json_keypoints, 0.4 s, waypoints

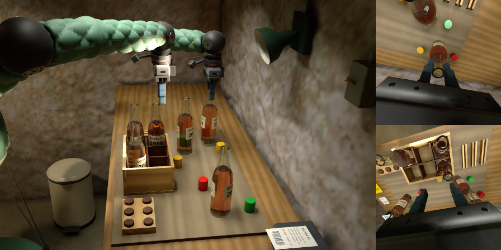R 754 -193 289, 0 0 -100, 7 100 0, 55. L 972 -41 226, 0 0 -100, 7 100 0, 27. Camera 583 -1369 756, 20 88 -43, 98 -21 3
{"right": {"points": [754.5, -192.4, 409.4, 751.9, -230.3, 289.5, 757.0, -155.0, 289.3]}, "left": {"points": [972.2, -40.9, 346.1, 973.7, -17.6, 226.1, 970.6, -64.8, 226.2]}}

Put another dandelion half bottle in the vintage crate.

{"right": {"points": [818.2, -329.3, 411.2, 815.6, -367.3, 291.3, 820.7, -292.1, 291.0]}, "left": {"points": [927.3, -147.2, 416.1, 928.2, -137.6, 296.1, 926.9, -157.7, 296.2]}}
